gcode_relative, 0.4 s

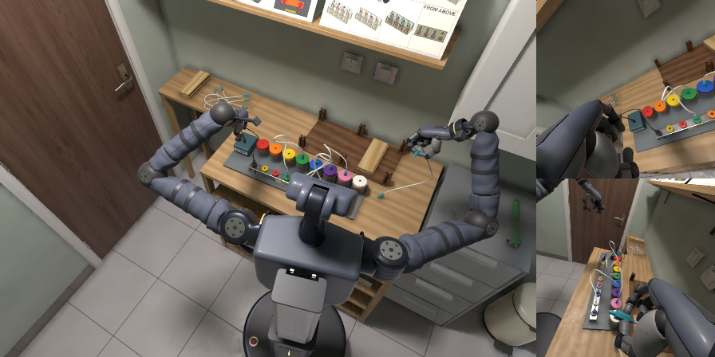R 444 -283 1279, -25 21 -94, 54 84 4, 2, tips 18 34 106, 20 57 108, 7 46 63, -10 43 56, -22 42 51. L 421 321 1252, 0 1 -100, -100 0 0, 15, tips 17 -26 106, 17 -68 108, 7 -44 74, -10 -41 66, -21 -39 60. Base. Camera -403 -20 2204, 56 17 -81, 26 -97 -3

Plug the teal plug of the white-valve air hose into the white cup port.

T1 G91 G1 X-19.6 Y12.1 Z75.1 A0.5 B1.7 C-2.7 S0.1
